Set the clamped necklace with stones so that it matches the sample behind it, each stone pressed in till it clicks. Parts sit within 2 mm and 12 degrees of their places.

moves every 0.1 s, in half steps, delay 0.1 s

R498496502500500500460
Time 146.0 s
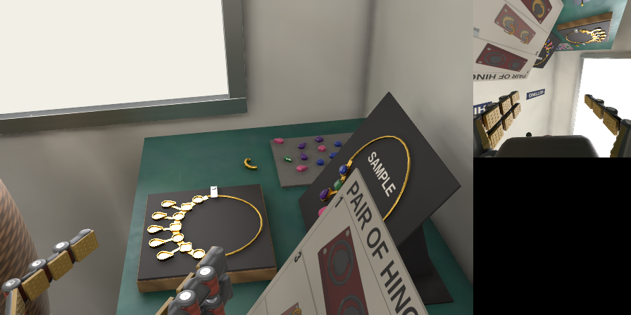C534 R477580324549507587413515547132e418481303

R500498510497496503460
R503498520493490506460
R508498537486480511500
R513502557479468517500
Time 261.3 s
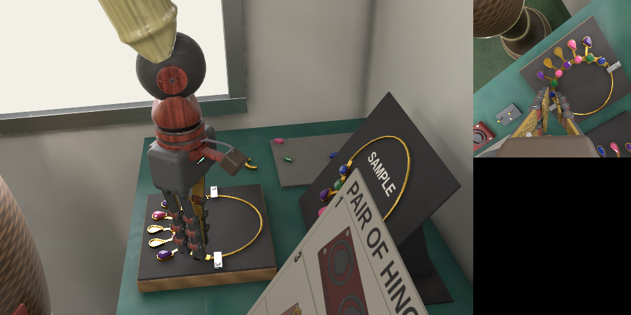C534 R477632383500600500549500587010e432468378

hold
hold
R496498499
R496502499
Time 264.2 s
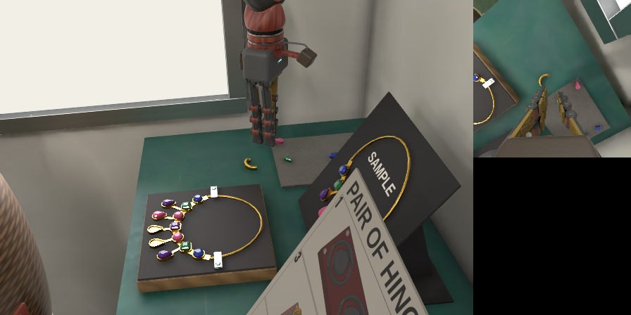C534 R510629457499600499547501588022e444487415

R528510568
R515516540
R506516517
R501508504
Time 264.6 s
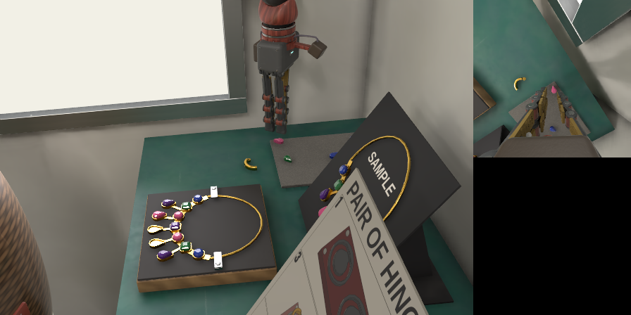C534 R516632470499600499547501588022e448496424

hold
hold
hold
R498514498
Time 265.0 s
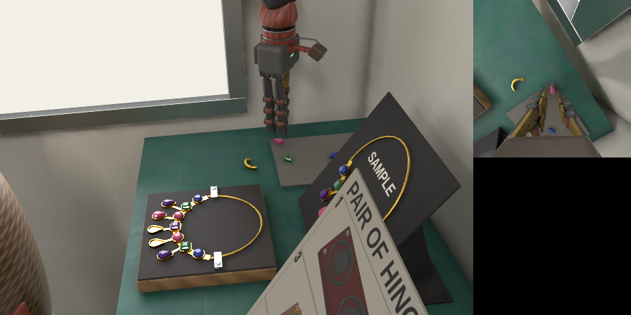C534 R516633471500600500547500588022e448497424

R498528500
R498534500
R498526500
R498516498
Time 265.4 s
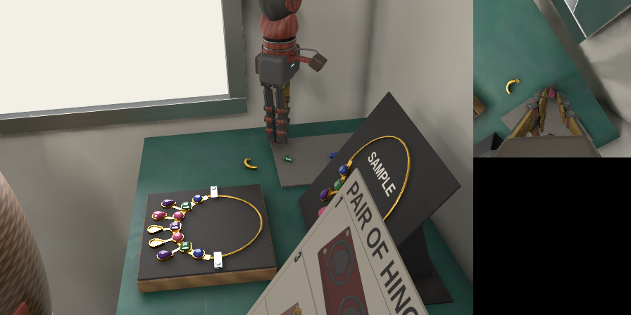C534 R516640471500600499547501588022e450501425

R498506498502498500488
hold
R495498497500500500500
hold
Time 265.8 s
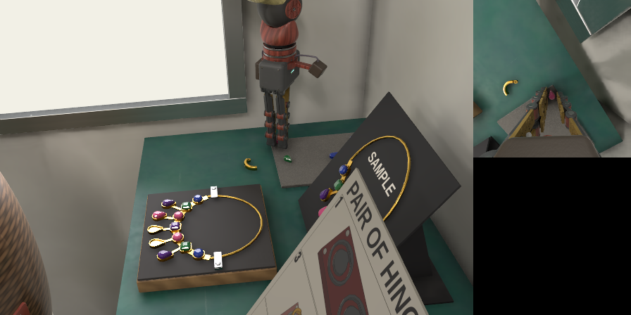C534 R516642471500600500546500589019e450503425

hold
hold
hold
R498496498500500500497
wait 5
R498482498500502500500
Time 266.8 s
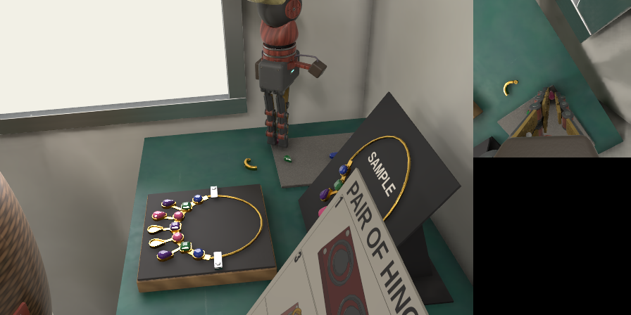C534 R516642471500600500547500588013e450503425

R497464497500506500500
R491444486500528498500
R477436470500552498500
R458448444500570500500
